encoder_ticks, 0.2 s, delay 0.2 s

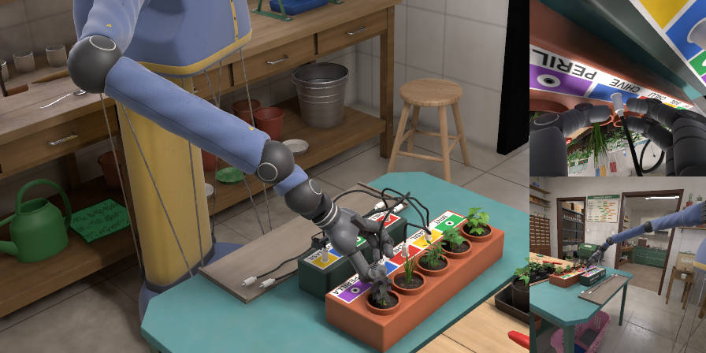R joints 80 63 -107 79 -24 13 7, 929 -534 876, 53 39 -75, -33 91 25, 21, tips 0 -23 158, 15 21 160, -15 20 160. Torso joints 791. Base. Camera 1501 -1843 1878, -49 73 -47, 85 52 -7
2961,2767,833,2945,1771,2198,2123,21,0,-23,158,15,21,160,-15,20,160,791,0,0,2048

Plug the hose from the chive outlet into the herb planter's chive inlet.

2967,2786,835,2962,1764,2199,2118,24,0,-24,159,15,22,161,-15,22,160,792,0,0,2048
